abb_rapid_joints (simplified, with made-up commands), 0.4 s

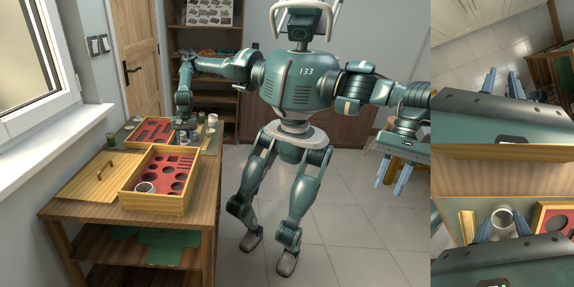R joints 80 92 -102 129 -104 73 -7, 289 -375 50, 0 0 -100, 72 -70 0, 45. L joints 113 90 -97 126 -93 86 -144, 387 378 232, 34 0 -94, -1 -100 -1, 26. Torso joints 340. Base. Camera 970 324 578, -69 -53 -49, -61 79 1
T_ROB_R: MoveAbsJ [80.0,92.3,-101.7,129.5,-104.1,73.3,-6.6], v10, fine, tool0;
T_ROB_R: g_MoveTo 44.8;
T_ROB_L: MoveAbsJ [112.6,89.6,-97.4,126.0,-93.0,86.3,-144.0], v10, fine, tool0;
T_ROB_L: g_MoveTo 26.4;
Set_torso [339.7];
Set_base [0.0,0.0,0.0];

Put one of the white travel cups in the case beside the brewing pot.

T_ROB_R: MoveAbsJ [84.1,92.2,-95.2,130.9,-97.4,81.6,-5.5], v150, fine, tool0;
T_ROB_R: g_MoveTo 35.7;
T_ROB_L: MoveAbsJ [112.6,89.6,-97.4,125.9,-93.0,86.2,-144.0], v10, fine, tool0;
Set_base [-0.2,-0.1,0.0];
